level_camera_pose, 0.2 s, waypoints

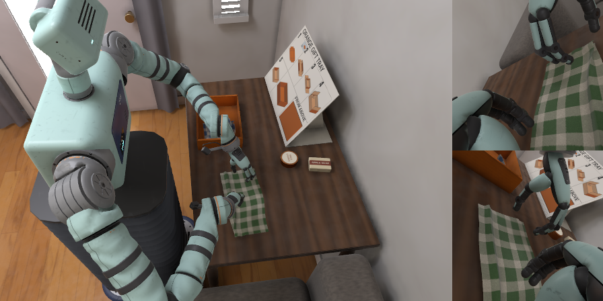R 11 996 518, 3 100 3, 57 -5 82, 46, tips 13 10 104, 18 68 105, 3 69 105. L 45 998 655, 4 100 -3, -77 5 64, 46, tips 13 -10 104, 18 -68 105, 3 -69 105. Base. Camera 1063, -1 79 61, 100 1 0
R503749379503600503557495582046t500500500i500500500m500500500 L511749414504600497423505564046t500500500i500500500m500500500 B500500500

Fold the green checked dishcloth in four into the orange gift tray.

R502749382502600502544497590046 L514749411502600497433503574047m500499500
